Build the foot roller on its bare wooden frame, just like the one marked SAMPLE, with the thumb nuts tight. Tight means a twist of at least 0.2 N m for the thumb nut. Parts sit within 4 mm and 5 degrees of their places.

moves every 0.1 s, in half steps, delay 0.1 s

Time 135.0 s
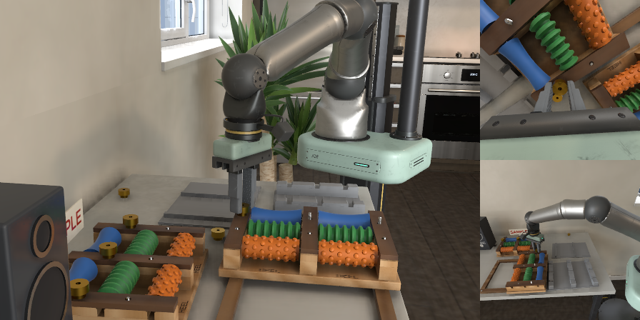C515 R499585478500600500434500425025e556500544

R500500500500522500500
R500500500500522500500
R500500500500522500500
R500500500500492500500
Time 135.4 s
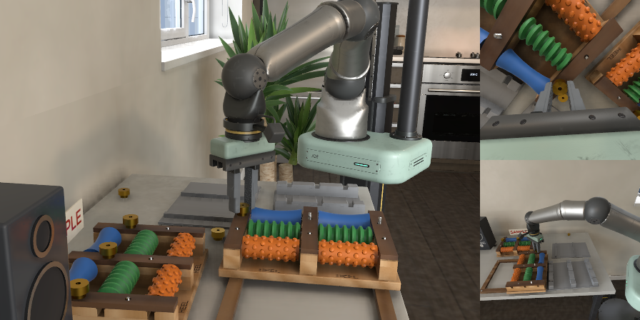C515 R499585478500600500421500438024e557501543

hold
hold
hold
hold
R500500500500510500500
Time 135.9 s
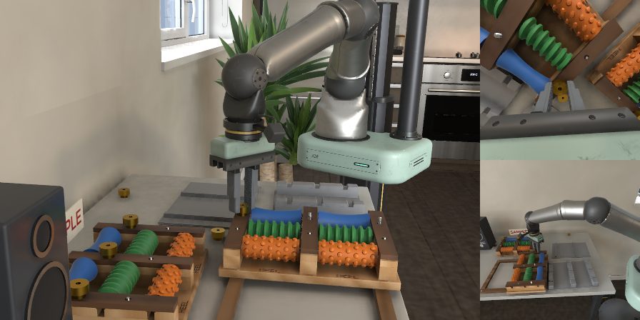C515 R499585478500600500423500436024e556501543

R500500500500520500500
R500500500500516500500
R500500500500508500500
hold
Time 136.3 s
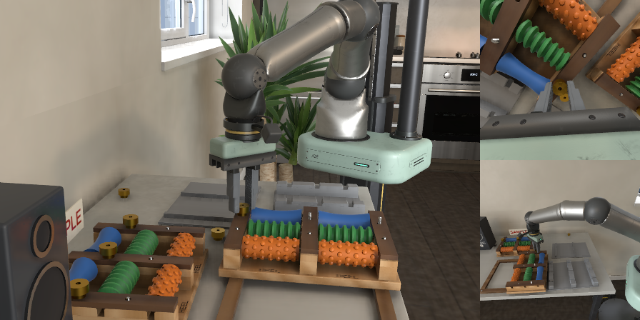C515 R499585478500600500418500442024e557501543

hold
R500500500500502500512
hold
hold
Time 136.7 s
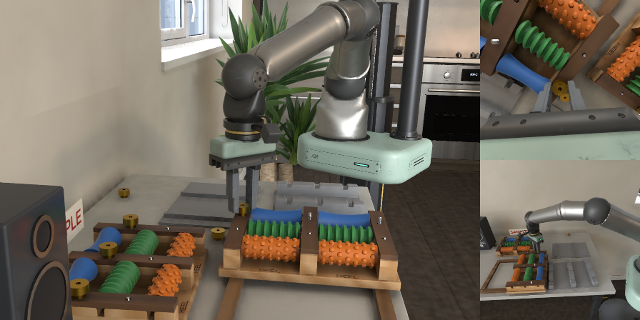C515 R499585478500600500418500443037e557501543

R500500500500502500500
R499486502
R496462505500500500500
R478456524501492503500
